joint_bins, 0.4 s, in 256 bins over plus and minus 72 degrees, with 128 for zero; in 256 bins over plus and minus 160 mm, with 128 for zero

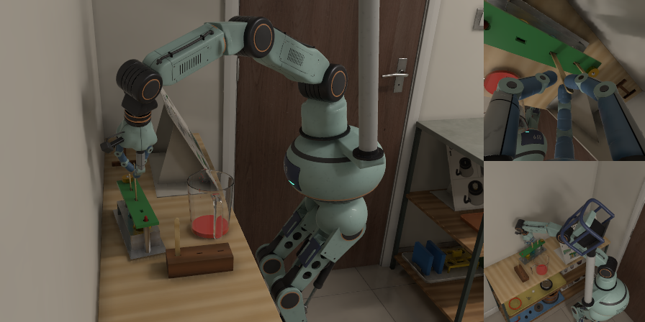R joints -33 50 49 -23 81 117, 567 280 188, 8 -32 -94, 18 -93 33, 8, tips 0 -19 147, 7 4 146, -6 4 146. Torso joints 269. Base. Camera 576 1390 697, -22 -89 -41, -97 23 3

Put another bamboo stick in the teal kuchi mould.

128 132 133 127 119 131 0 128 128 128 128 128 128 128 128 128 128 128 128 128
